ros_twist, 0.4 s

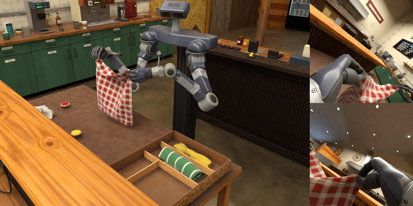R 489 -267 423, 78 51 -37, 32 20 93, 0, tips 15 43 122, 20 57 125, 4 54 125, -13 50 122, -27 52 110. L 503 49 417, 13 -98 -17, -99 -14 0, 0, tips 15 -41 125, 19 -55 127, 5 -49 127, -13 -47 122, -28 -49 109. Base. Camera 1497 1201 964, -65 -62 -44, -69 72 0

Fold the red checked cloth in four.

right_twist: {linear: {x: -0.055, y: -0.008, z: -0.054}, angular: {x: -0.09, y: 0.15, z: -0.13}}
right_gripper: {position: 0.000}
right_thumb: {thumb_x: 0.000, thumb_y: 0.000, thumb_z: 0.000}
right_index: {index_x: 0.000, index_y: 0.000, index_z: 0.000}
right_middle: {middle_x: 0.000, middle_y: 0.000, middle_z: 0.000}
right_ring: {ring_x: 0.000, ring_y: 0.000, ring_z: 0.000}
right_little: {little_x: 0.000, little_y: 0.000, little_z: 0.000}
left_twist: {linear: {x: -0.054, y: 0.012, z: -0.045}, angular: {x: 0.22, y: 0.02, z: -0.08}}
left_gripper: {position: 0.000}
left_thumb: {thumb_x: 0.000, thumb_y: 0.000, thumb_z: 0.000}
left_index: {index_x: 0.000, index_y: 0.000, index_z: 0.000}
left_middle: {middle_x: 0.000, middle_y: 0.000, middle_z: 0.000}
left_ring: {ring_x: 0.000, ring_y: 0.000, ring_z: 0.000}
left_little: {little_x: 0.000, little_y: 0.000, little_z: 0.000}
cmd_vel: {linear: {x: 0.000, y: 0.000}, angular: {z: 0.000}}
